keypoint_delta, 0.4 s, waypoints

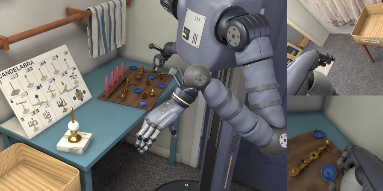R 81 808 1745, -31 95 -3, -8 0 100, 26, tips 16 19 106, 16 75 107, 6 43 75, -10 40 67, -22 39 60. L 55 571 742, 0 100 0, 92 0 40, 96, tips 15 12 123, 21 -106 124, 4 -106 125, -13 -107 122, -28 -104 102. Base. Camera 882, 1 49 87, 100 -3 0

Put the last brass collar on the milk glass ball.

R571543575492501519508501510t500500500i500500500m500500500r500500500l500500500 L499500500
